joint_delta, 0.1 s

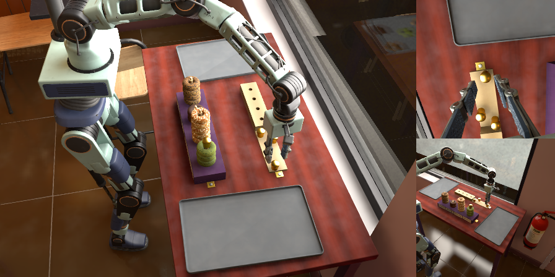R joints 10 69 -38 58 40 65 28, 610 -301 73, 0 0 -100, -96 -27 0, 40. Torso joints 436. Base. Camera 383 -1104 1113, 1 64 -76, 100 -3 -1

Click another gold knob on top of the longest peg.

R502504502498501497499500 B500500500
